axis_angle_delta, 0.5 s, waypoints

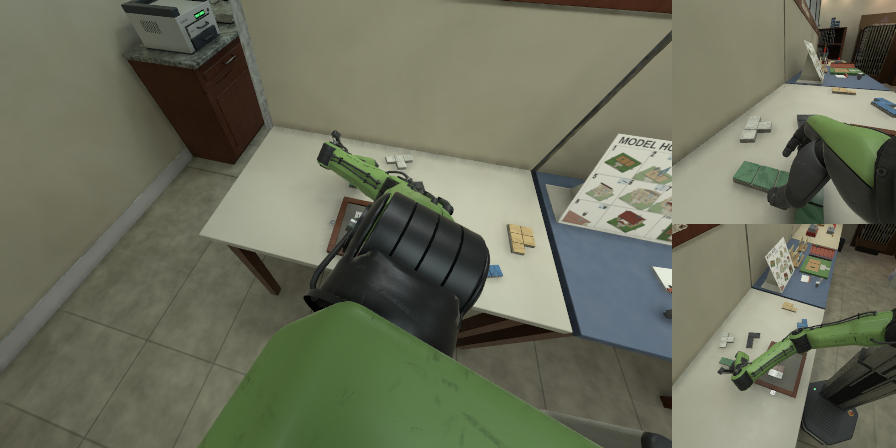R 317 -682 53, 14 -55 -83, -95 -31 5, 32, tips 15 14 124, 15 79 125, 7 44 74, -10 40 66. Base. Head -59 58. Camera 85 -61 683, 27 -46 -85, -86 -51 0

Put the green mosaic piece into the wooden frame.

position: -0.4 0.0 -3.6; rotation: 0.27 -0.96 -0.01 2.9; gripper: 3.2; thumb: 0.0 0.0 0.0; index: 0.0 0.0 0.0; middle: 0.0 0.0 0.0; ring: 0.0 0.0 0.0
base: 0.0 0.0 0.0
